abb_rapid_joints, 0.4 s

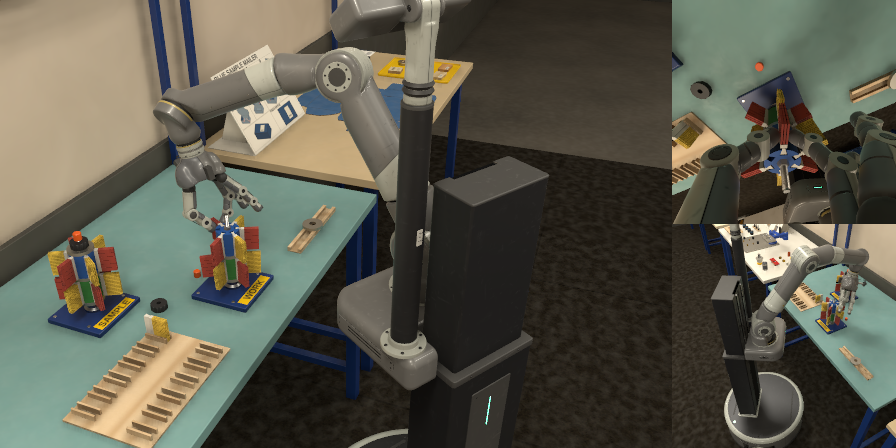R joints -14 27 27 87 -42 99 98, 492 277 177, -19 -14 -97, 9 -99 13, 10, tips 0 -18 175, 30 95 177, 0 15 178, -30 100 174. Torso joints 691. Base. Camera -800 831 986, 70 -49 -51, -58 -82 -1
MoveAbsJ [-13.6,27.5,26.7,87.4,-41.6,98.6,97.6], vmax, fine, tool0;
g_MoveTo 9.6;
Set_thumb [0.0,-17.6,175.5];
Set_index [30.3,94.8,176.6];
Set_middle [0.0,15.4,178.1];
Set_ring [-30.3,100.4,174.3];
Set_torso [690.6];
Set_base [0.0,0.0,0.0];

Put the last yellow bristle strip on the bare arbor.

MoveAbsJ [-14.6,27.0,26.8,83.8,-44.4,104.1,92.0], vmax, fine, tool0;
g_MoveTo 20.7;
Set_thumb [0.0,-23.0,175.5];
Set_index [30.3,117.6,162.9];
Set_middle [0.0,20.6,178.1];
Set_ring [-30.3,119.5,160.7];
